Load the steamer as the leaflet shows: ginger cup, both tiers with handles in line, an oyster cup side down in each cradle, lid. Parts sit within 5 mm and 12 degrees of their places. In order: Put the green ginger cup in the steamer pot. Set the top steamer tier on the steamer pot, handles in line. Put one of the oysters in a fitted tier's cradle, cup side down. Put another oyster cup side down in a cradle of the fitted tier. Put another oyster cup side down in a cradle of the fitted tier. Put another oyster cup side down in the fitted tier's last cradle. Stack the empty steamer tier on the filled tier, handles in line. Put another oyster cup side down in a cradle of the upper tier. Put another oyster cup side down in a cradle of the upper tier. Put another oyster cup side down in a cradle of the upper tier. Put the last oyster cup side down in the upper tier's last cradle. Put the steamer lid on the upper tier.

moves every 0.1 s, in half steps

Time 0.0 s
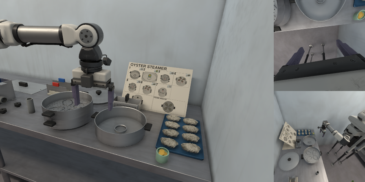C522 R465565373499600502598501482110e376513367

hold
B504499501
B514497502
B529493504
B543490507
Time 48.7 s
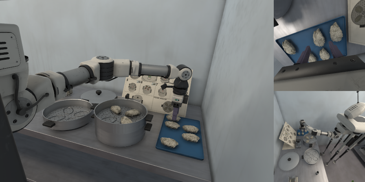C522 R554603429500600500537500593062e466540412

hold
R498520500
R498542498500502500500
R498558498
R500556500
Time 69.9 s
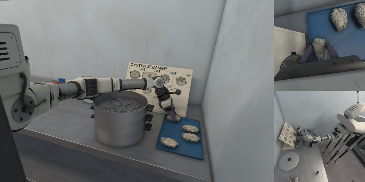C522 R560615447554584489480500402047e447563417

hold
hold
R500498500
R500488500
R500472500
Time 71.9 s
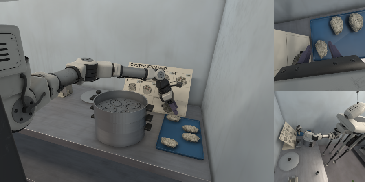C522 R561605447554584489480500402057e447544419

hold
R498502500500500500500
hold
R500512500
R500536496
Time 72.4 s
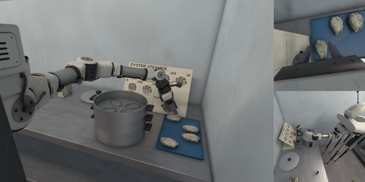C522 R560605447554584489480500402057e447544419

R500552496
R500552498
R500538500500500500460
R500522500502500500460
R500508500502500500460
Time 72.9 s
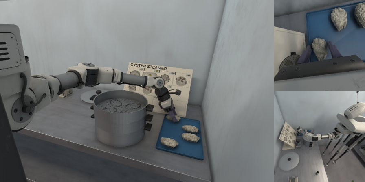C522 R561616446554584489480500402057e448549418

hold
R498500500500500500460
R498500500500500500490
R500500500500500500490
R500500500500500500490
hold
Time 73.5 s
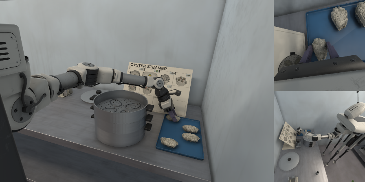C522 R560616446554584490480501402048e448549418

hold
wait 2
R498476500
R494452498498498500500
R476426493500490500500
R457416486500484500500
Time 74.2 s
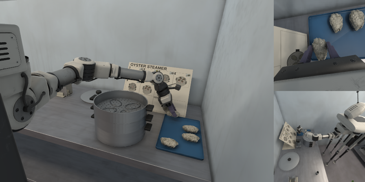C522 R557606445554584492484501401048e444544419

R443408481500480500500
R439408479498480500500
R439410479498480500500e428414490
R437410479498480500500e429412482
R433412477500478500500e427416476
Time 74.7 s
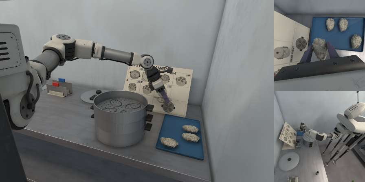C522 R541583440554584502503500400048e425522418

R429418474500476500500e421446478
R423428474498474500500e415478482
R419436474498472500500e409498483
R409454472498470500500e405506481
R401474469500468500500e405504473
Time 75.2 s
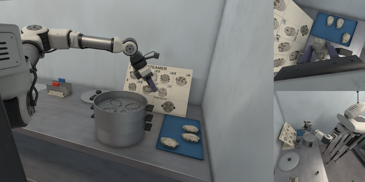C522 R520567433552584515527500404048e403515413

R401500469500468500500e407500467
R409516472500470500500e417516472
R429522476498476500500e437520479
R451520484498482500500e459514484
R474512493
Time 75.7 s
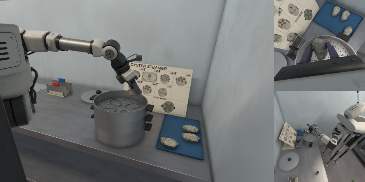C522 R502571427548584526547500412048e385517406

R490504498
R498500500500500500500
hold
R500504500
R500526500500498500500
R498550500
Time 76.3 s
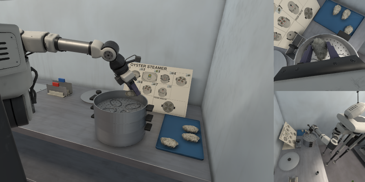C522 R501573427548584526548500412048e384518406

R498560500
R498556500
R498546500
R500534498500500500514
R500520498
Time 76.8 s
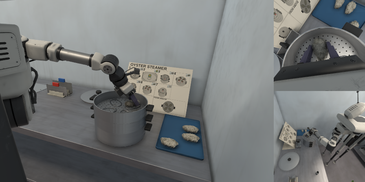C522 R501585427548584526548500412048e384524408

R500510500
hold
hold
hold
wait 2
R500474500
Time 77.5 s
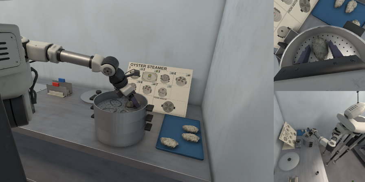C522 R501587427548584526548500412062e384525408

R504446498
R518424493500504500500
R539422486500512502500
R571446477498522504500
R598478469498530506500
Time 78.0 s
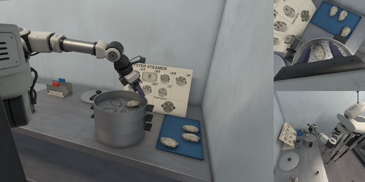C522 R508571424549585522541500409062e391518409

R612506463498534506500
R612522463500536506500
R606536465500534506500
R602548467500534506500
R598556469500532506500
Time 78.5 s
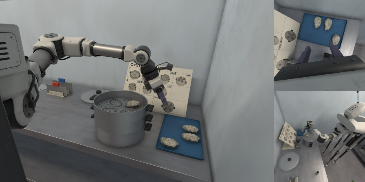C522 R536577415548588506512500401062e419523418

R594562469500530504500
R590566470500528504500
R587570472500528504500
R585568472502528506500
R579564474502526504500
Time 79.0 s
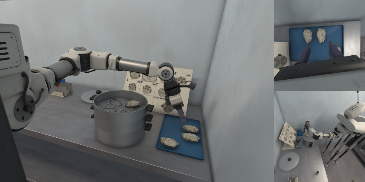C522 R559594408543590493486500401062e444535419

R565550479502522502500
R545536486502514502500
R524518493
R508506496500502500500
hold
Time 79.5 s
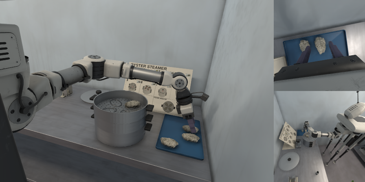C522 R569602404541591489474500403062e456541416

hold
hold
hold
R504520500
R508540500
R508556498
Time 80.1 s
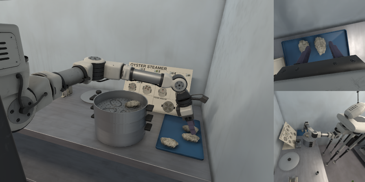C522 R570606404541591489474500403062e457543416

R508554498
R504546500
R502536502500500500460
R500522500500500500460
R500510498500500500460
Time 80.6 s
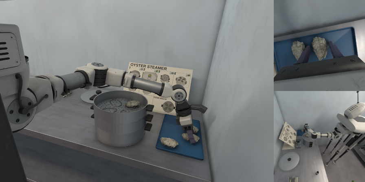C522 R571616404541591489474500403062e459548415

R498502500
R498502500500500500460
R500500502500500500490
R500500500500500500490
R500500500500500500490
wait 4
R498478500
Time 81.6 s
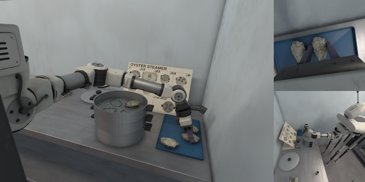C522 R571616404541591489474500403048e459548415

R492452500500502500500
R472426499500508500500
R452416498500516500500
R438412499500520500500
R432412497500522500500
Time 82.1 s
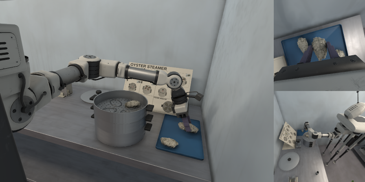C522 R563599404540591486466501406048e450540418

R430412497500522502500
R428412496500522502500
R426416496498524502500
R420422496498524500500
R410432496498528500500
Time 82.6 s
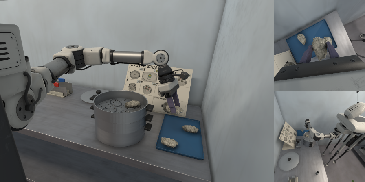C522 R544578403536591478448500415048e433531420

R402444497500530500500
R396458497500532502500
R390472497498534502500
R386486496498536502500
R386496496498536502500
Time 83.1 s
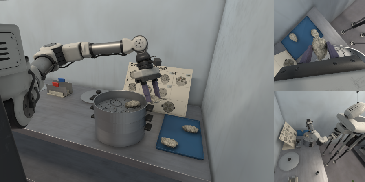C522 R517568402529591469426501432048e412532419

R390508497500534502500
R398514497500530502500
R420518498498524500500
R444516499498518500500
R470512499
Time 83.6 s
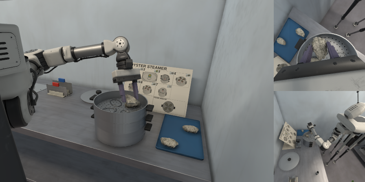C522 R495571401521590463413501451048e396539416

R488504499500504502500
R498500500
hold
R500504502
R500524502
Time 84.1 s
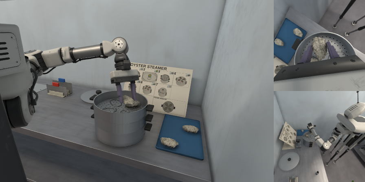C522 R493572401520591463412500453048e395539415

R500546504500498500500
R498558504
R498554502
R498542500
R500530500500500500514
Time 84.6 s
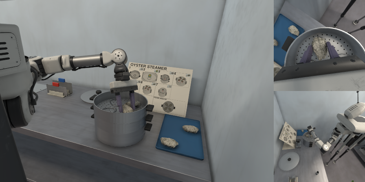C522 R493584402520591463412500452048e393545415

R500518500
R500510500
hold
hold
hold
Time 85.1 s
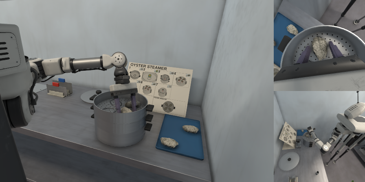C522 R493587402520590463412500452062e393547415

hold
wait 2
R500474500
R506446500502498500500
R526422495506490502500
R555422491512480507500
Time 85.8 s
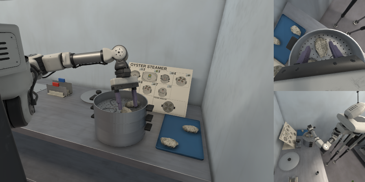C522 R495578402521591465414500450062e395541416

R591450484517466513500
R619486480523456517496
R627522478523450519500
R623548478523452521500
R607576481519456519500
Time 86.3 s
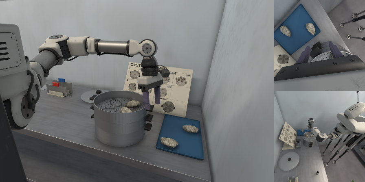C522 R522576397514598488437499422062e426522418

R593594485515462517500
R575604488511468515500
R563600489509474512500
R544582492507482510500
R530560493504488508500
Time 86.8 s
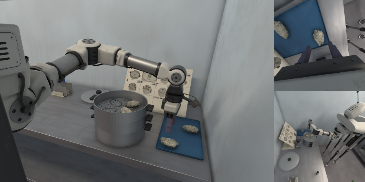C522 R541599394502600500459500409058e454525414

R514532497502494504500
hold
hold
R500500500
R500504500
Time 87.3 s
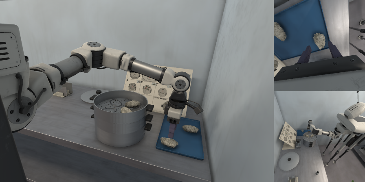C522 R543603393500600501462500408058e457527414

R500520500500498500500
R498540500
R498552500498498498500
R498554502
R498546502
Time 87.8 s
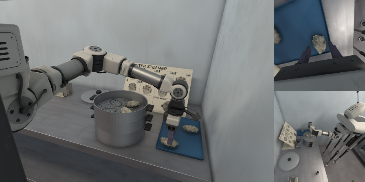C522 R542612393501600500463500407058e458532414

R500534500500500500460
R500520500500500500460
R500510500500500500460
hold
R500500500500500500460
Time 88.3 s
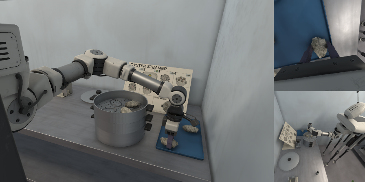C522 R542617393500600500463500407048e458535415

R500500500500500500490
R500500500500500500490
R500500500500500500490
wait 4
R500476500
R498446500500502500500
R492410502500508500500
R484388503500514500500
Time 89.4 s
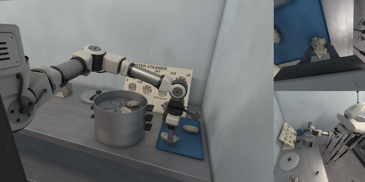C522 R542608394501600500461500408048e456530415

R478374505500520500500
R472370505500526502500
R462372506500534502500
R451382510500544502500
R441408513500552500500
